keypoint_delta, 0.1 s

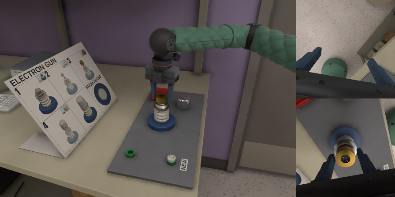R 44 429 760, 0 100 0, 89 -1 -45, 52. L -278 243 198, 0 100 0, -10 0 99, 110. Camera 557, -1 49 87, 100 2 0

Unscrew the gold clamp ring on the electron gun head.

R501500499534500484463501521 L500500500500500500500500500
